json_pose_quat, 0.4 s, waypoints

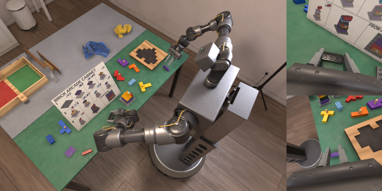R 415 -354 84, 21 68 -71, 96 -29 0, 25. L 529 265 23, 79 23 -57, 28 -96 0, 63. Base. Camera 67 609 1297, 25 -43 -87, -84 -55 3
{"right": {"position": [0.415, -0.354, 0.084], "rotation": [0.227, -0.742, -0.550, -0.309], "gripper": 0.025}, "left": {"position": [0.529, 0.265, 0.023], "rotation": [0.066, -0.877, -0.128, -0.458], "gripper": 0.063}, "base": [0.000, 0.000, 0.000]}

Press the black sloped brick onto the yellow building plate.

{"right": {"rotation": [0.229, -0.744, -0.546, -0.309]}, "left": {"position": [0.530, 0.264, 0.027], "rotation": [0.066, -0.877, -0.127, -0.459], "gripper": 0.053}, "base": [0.000, 0.000, 0.001]}
